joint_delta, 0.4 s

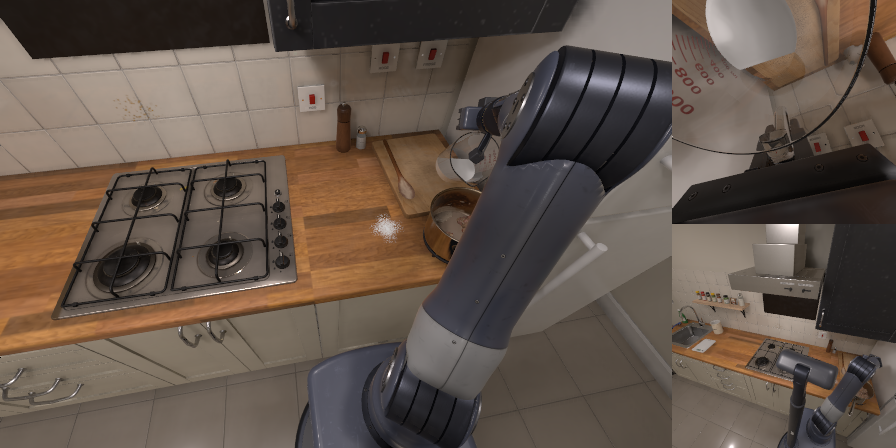R joints 36 31 81 50 24 -61, 611 -311 247, 78 -18 -59, 23 97 1, 22. Torso joints 566. Base. Head -10 52. Camera 15 139 675, 61 -11 -79, -17 -99 0

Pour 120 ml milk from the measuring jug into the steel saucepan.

R506498501530520456478 B500500500
